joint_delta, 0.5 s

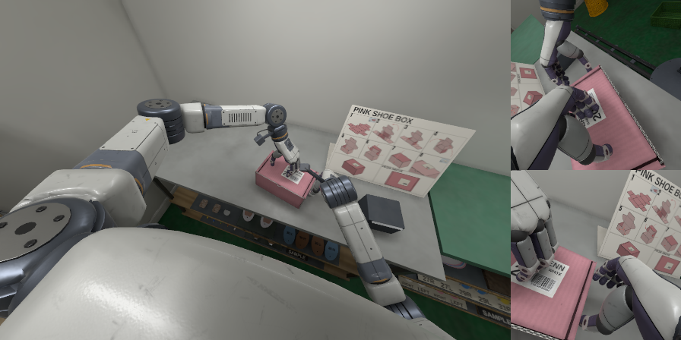R joints 14 16 -37 116 -4 -88 61, 495 -79 954, 7 20 -98, 95 -30 0, 62, tips 15 8 124, 21 85 126, 4 85 126, -13 85 122, -28 87 109. L joints 72 29 -90 80 104 -66 -57, 518 67 973, -6 15 -99, 23 96 13, 57, tips 15 -9 124, 21 -84 125, 4 -78 124, -12 -84 121, -27 -87 109. Torso joints 833. Base. Head 21 56. Camera 116 26 1533, 53 20 -83, 35 -94 0

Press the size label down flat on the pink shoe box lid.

R500499500499500501500500t500500500i500500500m500500500r500500500l500500500 L505465490519490521551506t500500500i500500500m500488502r499498501l500500501 B500500500
